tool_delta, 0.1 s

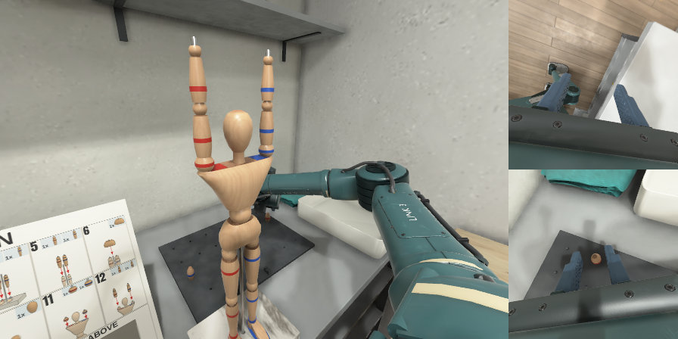R 48 386 664, 23 71 66, 95 -1 -31, 34. L -490 362 -305, -1 100 1, -72 -1 70, 66. Base. Head -40 20. Camera 464, 0 34 94, 100 0 0

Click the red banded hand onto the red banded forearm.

R500497506499501502500 L500500500 B500500500 E500500
